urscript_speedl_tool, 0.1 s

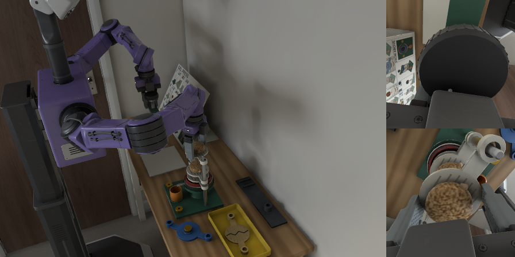R -35 747 1068, 0 100 0, -48 0 -88, 84. L -219 673 1303, 0 100 0, -95 0 -32, 31. Base. Camera 974, -3 52 85, 100 6 0

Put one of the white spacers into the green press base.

speedl(in_tool([0.000, 0.000, 0.000, 0.00, 0.00, 0.00]), a=5) # right
rq_move(55) # right
speedl(in_tool([0.000, 0.000, 0.000, 0.00, 0.00, 0.00]), a=5) # left
rq_move(193) # left
set_base([0.000, 0.000, 0.00])
